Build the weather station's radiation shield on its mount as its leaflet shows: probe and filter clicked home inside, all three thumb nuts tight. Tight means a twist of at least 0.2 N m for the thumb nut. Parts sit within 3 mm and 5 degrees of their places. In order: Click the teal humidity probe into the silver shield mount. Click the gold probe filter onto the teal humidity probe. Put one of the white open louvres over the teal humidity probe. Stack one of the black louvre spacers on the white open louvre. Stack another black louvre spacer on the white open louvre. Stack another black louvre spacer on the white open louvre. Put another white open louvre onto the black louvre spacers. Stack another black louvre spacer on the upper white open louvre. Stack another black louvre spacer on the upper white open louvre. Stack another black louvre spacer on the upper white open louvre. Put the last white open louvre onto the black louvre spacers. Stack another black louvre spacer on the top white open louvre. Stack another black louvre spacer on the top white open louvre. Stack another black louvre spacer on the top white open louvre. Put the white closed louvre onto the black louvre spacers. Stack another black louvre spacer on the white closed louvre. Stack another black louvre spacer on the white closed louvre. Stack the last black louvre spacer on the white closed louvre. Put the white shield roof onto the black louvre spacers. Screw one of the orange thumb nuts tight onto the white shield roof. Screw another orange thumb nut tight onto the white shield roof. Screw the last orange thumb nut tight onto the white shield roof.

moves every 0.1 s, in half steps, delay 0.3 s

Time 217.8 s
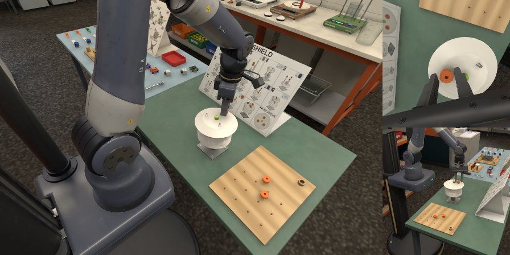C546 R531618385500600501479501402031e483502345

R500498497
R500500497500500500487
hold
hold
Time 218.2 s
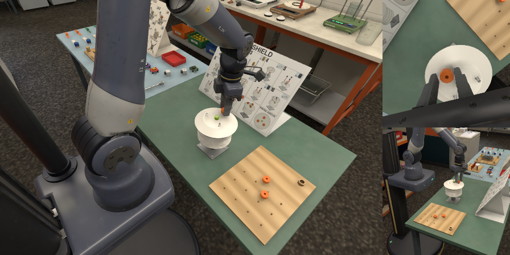C546 R531618385500600500516500401031e483502345

hold
R499498499500512500500
R499498499500552500500
R499498499500592500500
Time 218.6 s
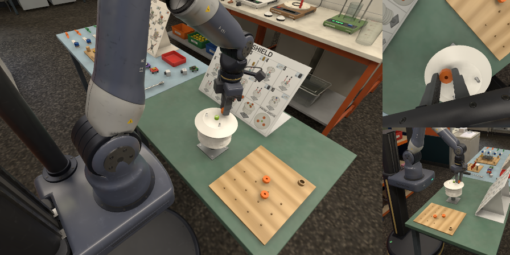C546 R531618384500600500516500401023e484502345

R500498500500608500500
R500498500500610500500
R500498500500610500500
R500498500500612500500
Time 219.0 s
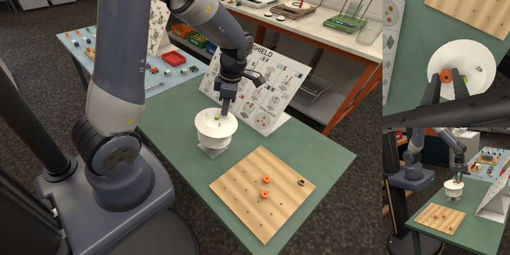C546 R531618384500600500470500405023e483502345

R500498500500612500500
R500498500500610500500
R500498500500608500500
R500498500500612500500
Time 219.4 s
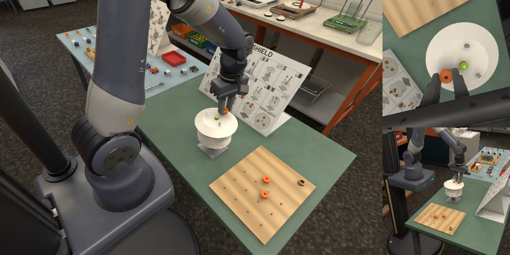C546 R531618384500600500409500459023e484502345

R500498500500612500500
R500498500499612499500
R500498500499610499500
R500498500501610499500
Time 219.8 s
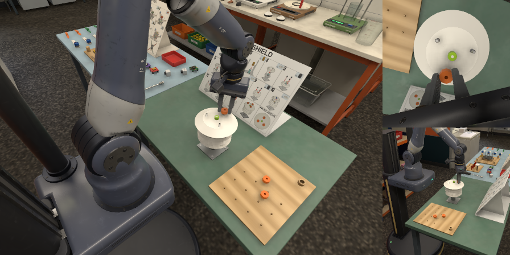C546 R531618384500600500408500540023e484502345

R500498500501610499500
R500498500500608500500
R500498500500612500500
R500498500500610500500
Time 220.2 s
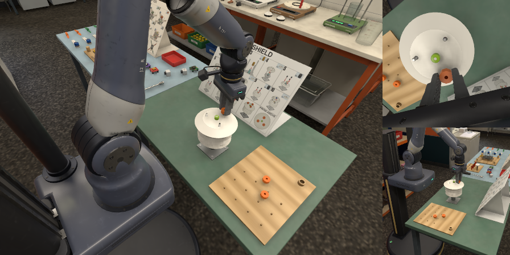C546 R531618384500600500467500595023e484502345

R500498500500610500500
R500498500500614500500
R500498500500612500500
R500498500501610499500
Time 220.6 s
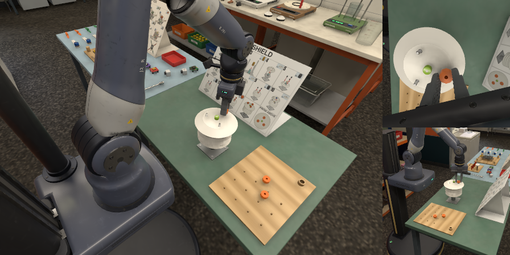C546 R531618384500600500547500588023e484502345

R500498500501612499500
R500498500500612500500
R499498499500612500500
R499498499500598500500
